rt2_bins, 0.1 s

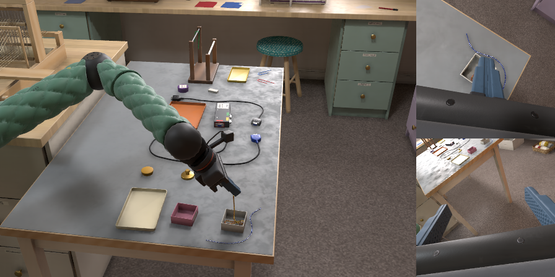R 651 -94 1019, -8 95 -30, 99 4 -14, 110. L 601 801 919, 34 50 -79, 83 -56 0, 0. Camera 1225 112 1653, -61 59 -53, 70 71 -2

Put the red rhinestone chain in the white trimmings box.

0 128 128 128 128 128 128 0 128 127 113 128 128 128 249
